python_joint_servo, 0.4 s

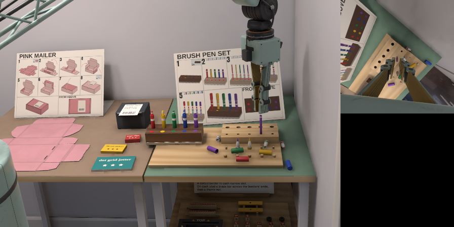R joints 45 62 69 0 49 16, 724 -693 927, 0 0 -100, -87 -48 0, 18. Torso joints 252. Base. Camera -761 -641 1519, 91 16 -38, 14 -99 -9
arm.servo_j([0.784, 1.090, 1.199, -0.003, 0.851, 0.284])
arm.gripper.move(0.018)
torso.move(0.252)
base.move(0.000, 0.000, 0.000)

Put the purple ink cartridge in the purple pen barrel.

arm.servo_j([0.784, 1.102, 1.203, -0.003, 0.835, 0.283])
